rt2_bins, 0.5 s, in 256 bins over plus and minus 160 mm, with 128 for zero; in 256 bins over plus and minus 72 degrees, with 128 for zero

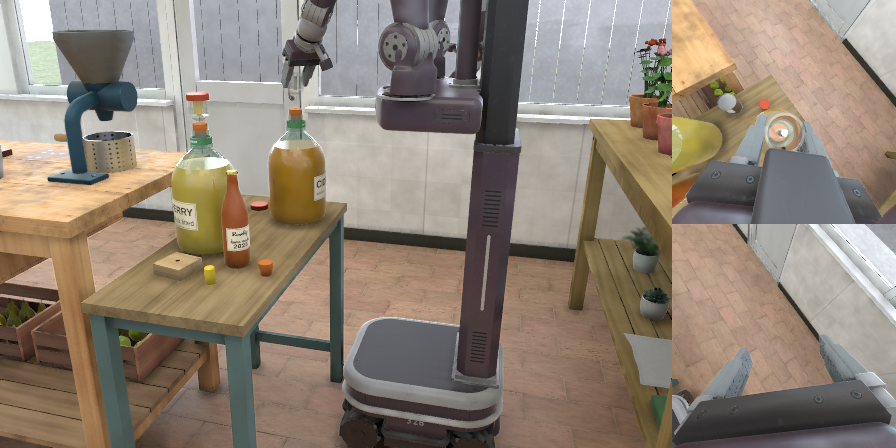R 15 -578 304, 45 -60 -66, -43 -80 42, 94. L 390 -6 388, 42 -44 -79, -71 -70 1, 48. Base. Camera -125 1517 563, 24 -91 -34, -97 -25 0

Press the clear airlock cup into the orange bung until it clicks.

0 128 128 128 128 128 128 0 128 128 109 128 128 128 150 128 128 128
